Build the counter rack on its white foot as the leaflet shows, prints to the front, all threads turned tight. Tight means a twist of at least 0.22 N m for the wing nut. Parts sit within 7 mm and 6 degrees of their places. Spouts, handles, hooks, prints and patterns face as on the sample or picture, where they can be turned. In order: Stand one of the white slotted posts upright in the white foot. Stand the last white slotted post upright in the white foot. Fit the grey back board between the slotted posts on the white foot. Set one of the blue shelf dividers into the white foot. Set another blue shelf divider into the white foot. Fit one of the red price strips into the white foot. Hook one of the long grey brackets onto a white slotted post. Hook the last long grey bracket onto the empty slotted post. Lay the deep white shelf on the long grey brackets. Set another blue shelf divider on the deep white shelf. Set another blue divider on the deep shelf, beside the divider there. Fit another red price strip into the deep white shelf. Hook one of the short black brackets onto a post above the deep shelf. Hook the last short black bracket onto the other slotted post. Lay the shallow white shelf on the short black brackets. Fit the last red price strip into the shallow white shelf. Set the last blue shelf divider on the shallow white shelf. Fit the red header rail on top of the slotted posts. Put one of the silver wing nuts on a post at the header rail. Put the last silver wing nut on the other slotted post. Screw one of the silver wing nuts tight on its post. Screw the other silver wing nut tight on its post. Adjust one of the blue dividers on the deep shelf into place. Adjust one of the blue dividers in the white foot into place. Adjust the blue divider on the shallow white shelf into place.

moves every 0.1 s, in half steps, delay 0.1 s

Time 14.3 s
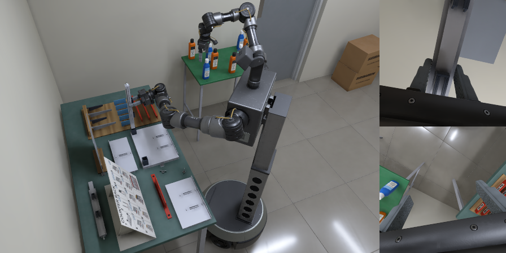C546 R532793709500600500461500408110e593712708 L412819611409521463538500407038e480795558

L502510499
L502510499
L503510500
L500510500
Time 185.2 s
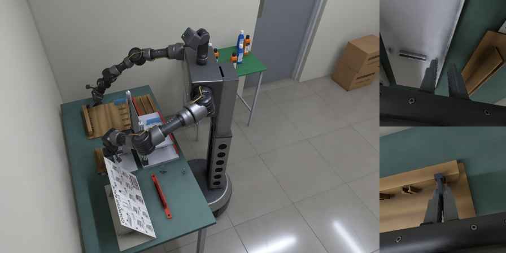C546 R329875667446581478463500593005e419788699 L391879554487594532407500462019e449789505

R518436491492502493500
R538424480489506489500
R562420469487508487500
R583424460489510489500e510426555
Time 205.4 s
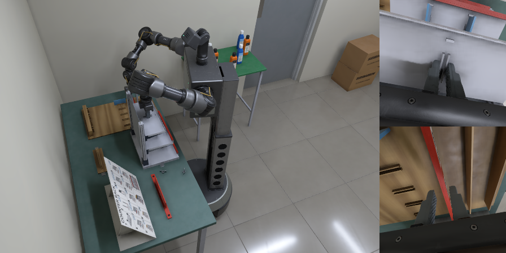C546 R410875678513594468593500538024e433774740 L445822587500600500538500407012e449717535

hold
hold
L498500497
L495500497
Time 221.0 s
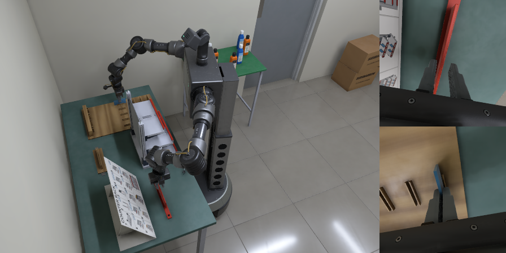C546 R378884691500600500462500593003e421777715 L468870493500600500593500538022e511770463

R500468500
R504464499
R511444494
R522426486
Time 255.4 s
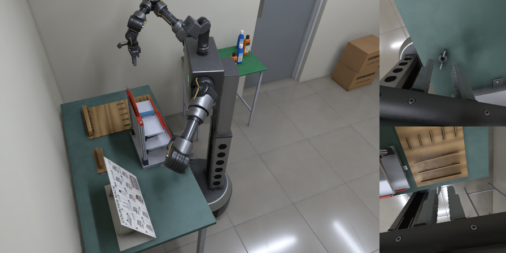C546 R416794683497600499462500593018e443709737 L501882535500600500401500512032e492786475

hold
hold
L501518502
L501536502500498500500
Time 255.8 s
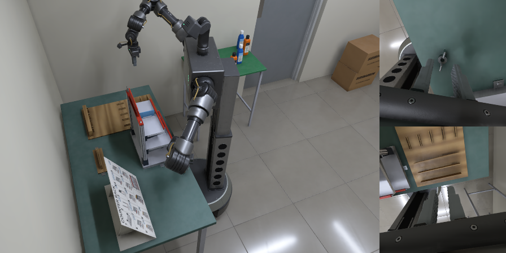C546 R415794683497600499462500593018e443709737 L501883535500600500401500512032e493787475

L501544502
L500540500
L500524500
L500510500
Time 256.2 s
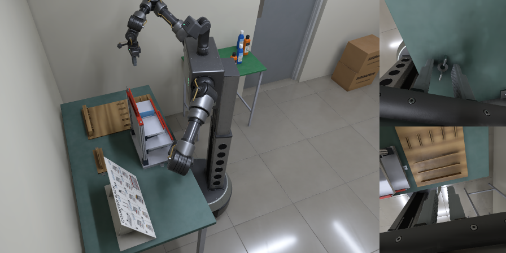C546 R416794683497600499462500593018e443709737 L501891535500600500401500511032e495791476

hold
L500500500500500500468
hold
hold
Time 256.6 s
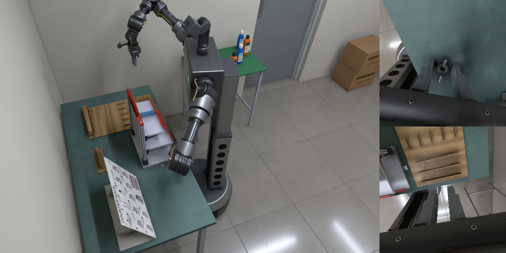C546 R416794683497600499462500593018e443709737 L501891535500600500401500511024e496791476

hold
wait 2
R499498498
R494494489500494500500
R489484473500480500500
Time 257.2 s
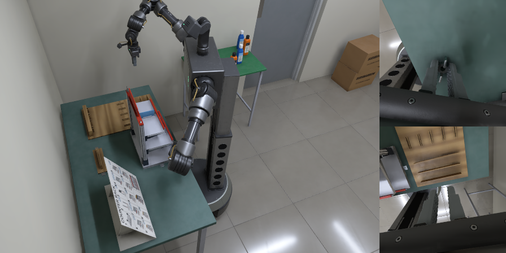C546 R415794682497600499462500592018e443709737 L501891535500600500401500511017e496791476

R482472451500466500500e486470453
R476460427501452502500e483456430
R473450407503440500500e483448410
R475444390503428500500e486448394
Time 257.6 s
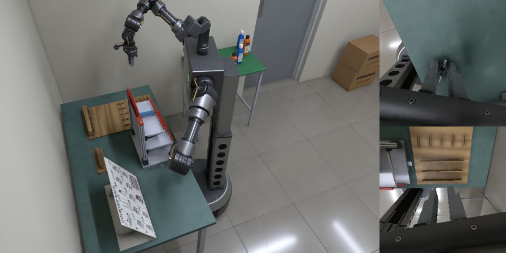C546 R411788672497600499439499580018e441703728 L501891535500600500401500511017e496791476

R481440375503420500500e493446381
R489440366501416502500e500448373
R500442360500412500500e507452370
R509448361502414499500e516460371
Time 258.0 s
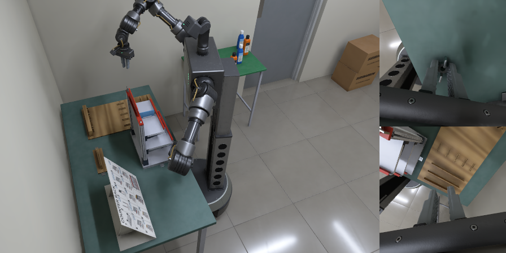C546 R408776647498600499407498536018e439693705 L501891535500600500401500511017e496791476

R517458370502418499500e521468377
R523466383500426500500e525476392
R525474402500436500500e524484410
R522482424500450500500e520490428
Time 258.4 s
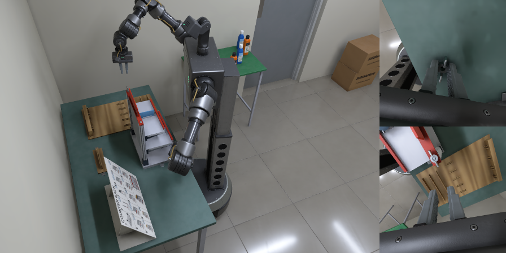C546 R412768622499600499402499482018e443686680 L501891535500600500401500511017e496791476

R516488449500466500500e513496452
R509494475500482500500
R504498492
hold
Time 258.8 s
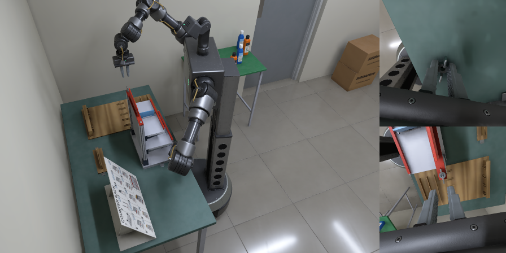C546 R415766612499600500408499462018e446685669 L501891535500600500401500511017e496791476

hold
R500520503500502500529 L501486502
R500542500 L500472500e486484501
R498566501 L500462500
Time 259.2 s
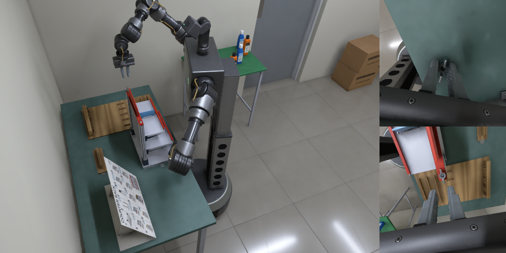C546 R415768612499600500407499462022e446685669 L502890535500600500401500511017e496791476

R497574502 L496458498
R500568503 L487448490500492497500
R501548502 L473438478502482493500
R501524502 L459428466504480489500
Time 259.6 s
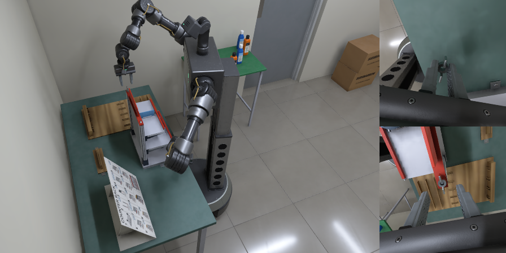C546 R414782613500600500407499463047e439692670 L500880534501600501400501507017e493785475

L448422459506484485500
L442416459506490485500
R500500500 L439410461505492486500
L443406469504494489500e504422489
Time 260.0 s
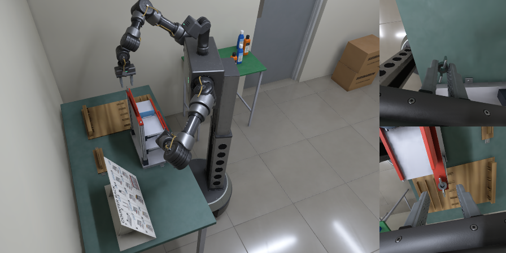C546 R414784613499600500407499463047e438693670 L489864526509599505401510497017e493769470

L443404476503494490500
L445402482501492494500
L445398485499492496500
L448400492499492498500e489430506
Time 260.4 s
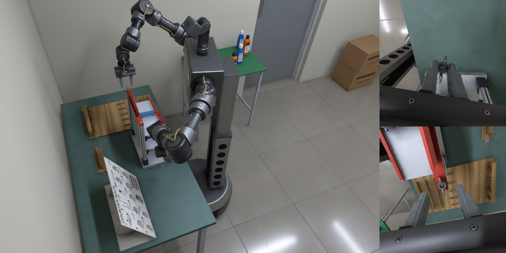C546 R414784613499600500407499463047e438694670 L478845521514599508401515492017e495755468

L446398499497492500500e479418512
L443398509497490502500e473414521
L444400516497490502500e476414521
L447400523495490504500e474412528
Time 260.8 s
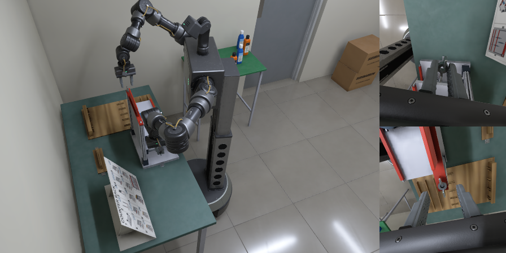C546 R414784612499600500407499463047e438693669 L467824521513599507402514485017e492739469

L449402532497488505500e474406538
L448404541495488506500e472402545
L447406546496488508500e473412549
L449410552496490508500
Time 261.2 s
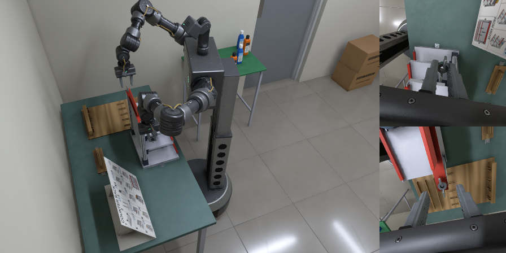C546 R414784612499600500407499463047e438694670 L457805528509600504403510477017e487721477

L449414558496488508500
L450416562495488509500e473414569
L449422565495486509500e477414574
R501500502 L457446559496486508500e475440565
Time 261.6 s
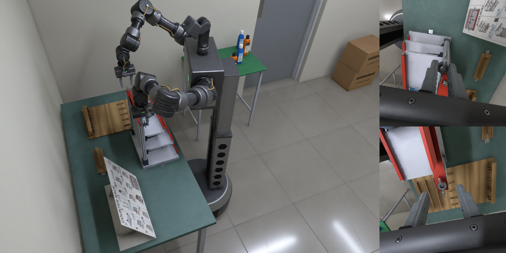C546 R414784612499600500407499463047e438693670 L447788539503600501405503469017e481705488

L467476551498488507500
L479510529498492504500
L490532510
L498528497
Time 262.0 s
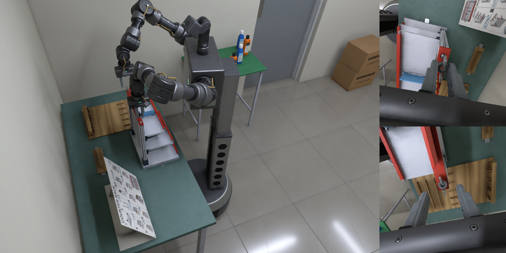C546 R414784613499600500407499463047e438693670 L441785548499600499407499462017e474698498

hold
hold
L502498503
hold
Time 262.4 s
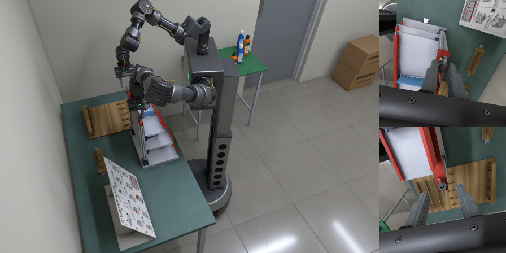C546 R414784612499600500407499463047e438693670 L441787547499600500407499462017e474699498

hold
hold
L500506497
L502510499503498500500
